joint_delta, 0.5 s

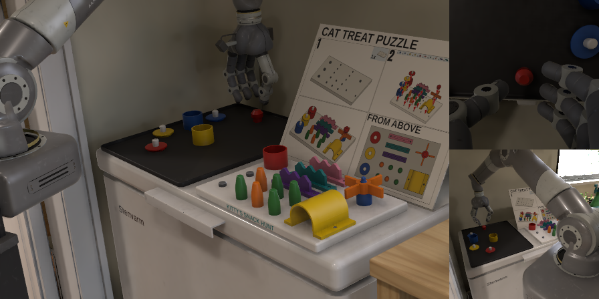R joints 12 52 8 63 -28 77 -95, 754 -99 78, 0 0 -100, 36 93 0, 40, tips 0 -33 176, 30 31 178, 0 31 178, -30 31 178. Torso joints 743. Base. Camera -755 -1031 591, 77 53 -35, 54 -84 -9

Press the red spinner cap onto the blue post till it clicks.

R501530502511511449521499t500500500i500501500m500500500r500500500 B500500500
